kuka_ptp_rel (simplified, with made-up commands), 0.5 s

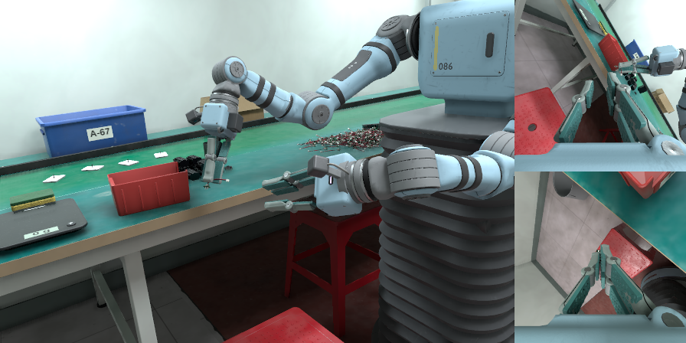R joints 52 13 72 24 -99 -123, 591 -250 832, 42 22 -88, -72 -51 -47, 1. L joints 38 -7 66 61 -70 163, 567 -40 833, 38 -88 -28, -50 -45 74, 22. Torso joints 208. Camera 920 484 1068, -50 -82 -29, -84 54 -8

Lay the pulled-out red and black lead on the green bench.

R: PTP_REL {A1 -12.14, A2 13.60, A3 20.06, A4 3.81, A5 -4.72, A6 -11.42}
R: GRIP(0.0)
L: PTP_REL {A1 -0.15, A2 0.05, A3 0.35, A4 0.01, A5 -0.11, A6 0.15}
